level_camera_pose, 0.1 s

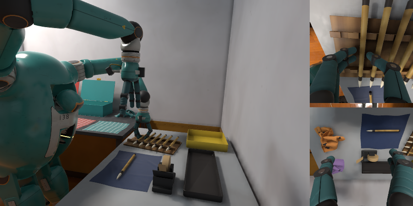R -77 128 645, 0 100 0, 15 0 99, 126, tips 0 -75 146, 12 74 147, -12 74 147. L -54 389 1113, 1 100 0, 93 -1 -36, 23, tips 0 21 146, 12 -19 146, -12 -20 147. Base. Camera 420, 1 17 99, 100 -5 0
R481532411500600500515500599126t500500500i500500500m500500500 L486597528501600500593499464023t500500500i500500500m500500500 B500500500

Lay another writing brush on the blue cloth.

L486597528501600500593499464013t500495500i500505500m500505500
